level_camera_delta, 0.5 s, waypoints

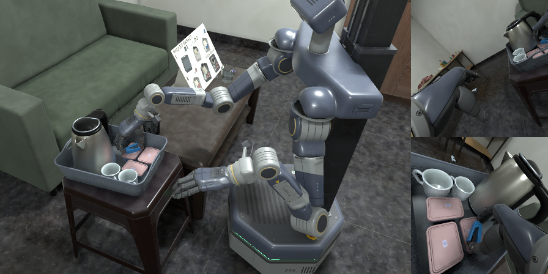R -266 918 1026, 0 100 0, -90 0 -43, 59, tips 16 10 125, 24 83 125, 7 83 125, -10 42 61, -22 40 55. L -6 777 667, -41 91 -1, 91 41 1, 96, tips 15 12 123, 21 -106 124, 4 -106 125, -13 -107 122, -28 -104 102. Base. Camera 1477, 2 64 77, 100 -3 0

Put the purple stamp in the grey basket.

R500483500500499500501t499500500i500500500m500500500r500499503l500500503 L500500500500500500500 B500500500
